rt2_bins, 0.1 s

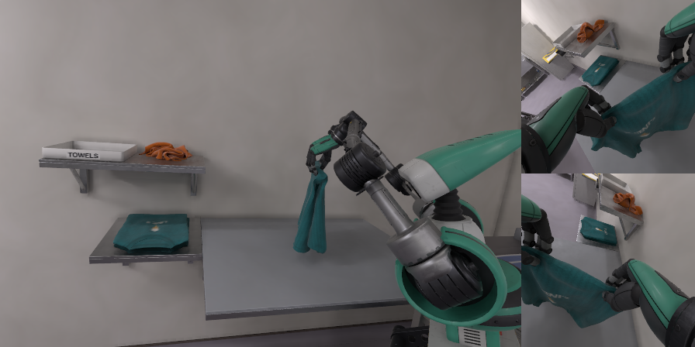R 571 -259 1186, -10 16 -98, 93 37 -3, 3, tips 13 42 123, 18 59 126, 4 60 125, -12 57 120, -27 55 109. L 511 -117 1182, 4 -16 -99, -95 -31 1, 2, tips 19 -42 123, 20 -61 126, 5 -57 125, -12 -52 122, -28 -53 109. Base. Camera 130 894 1354, 52 -83 -19, -83 -54 9

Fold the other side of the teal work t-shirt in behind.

0 127 130 132 130 124 122 255 128 128 128 128 128 128 128 128 128 128 128 128 128 128 128 130 130 132 129 122 125 255 128 128 128 128 129 128 128 128 128 128 128 128 128 128 128 128 128 128
